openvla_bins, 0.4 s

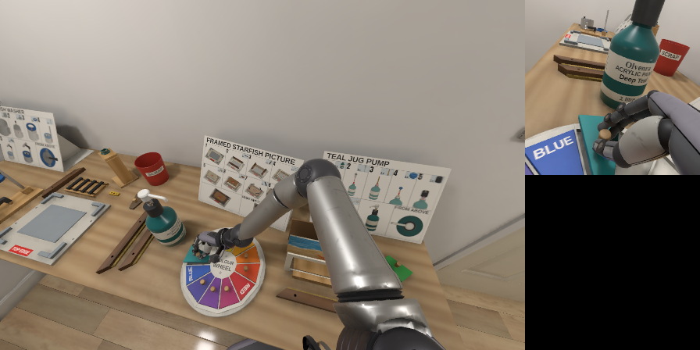R -219 271 634, -47 83 31, -73 -56 40, 8, tips 13 29 104, 20 48 106, 5 50 105, -8 31 49. Base. Camera 696, 0 -70 -71

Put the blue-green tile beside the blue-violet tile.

131 133 132 128 128 128 0 128 128 128 128 128 128 128 128 128 128 128 128 128 128 128
